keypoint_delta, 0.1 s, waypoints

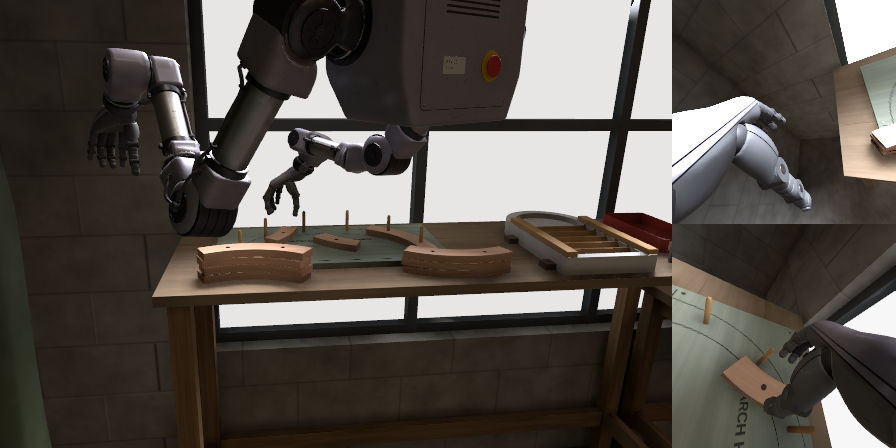R -153 405 1484, 0 100 0, -95 0 30, 63, tips 15 7 125, 24 86 126, 5 86 125, -14 86 122, -36 86 109. L -442 202 1085, 0 100 0, 63 0 -78, 96, tips 15 12 123, 26 -105 124, 5 -106 125, -16 -106 122, -40 -102 103. Base. Camera 493, 0 29 96, 100 -1 0

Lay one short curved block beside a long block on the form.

R499515500505500499496500502t500500500i500500500m500501500r500500500l500500500 B500500500
